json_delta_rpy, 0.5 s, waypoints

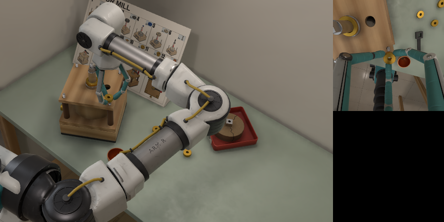R 510 23 211, 0 0 -100, -36 -93 0, 22, tips 0 -15 198, 16 9 199, -16 10 199. Camera -316 -581 1272, 61 29 -74, 50 -86 7

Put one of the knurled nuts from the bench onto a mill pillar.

{"arm": {"position": {"x": 10.0, "y": 3.5, "z": -9.8}, "rotation": {"roll": -0.1, "pitch": -0.3, "yaw": 9.5}, "grip": 0.04, "thumb": {"thumb_x": 0.0, "thumb_y": 9.5, "thumb_z": -3.0}, "index": {"index_x": -16.6, "index_y": -7.8, "index_z": -6.0}, "middle": {"middle_x": 18.8, "middle_y": -8.4, "middle_z": -6.9}}}
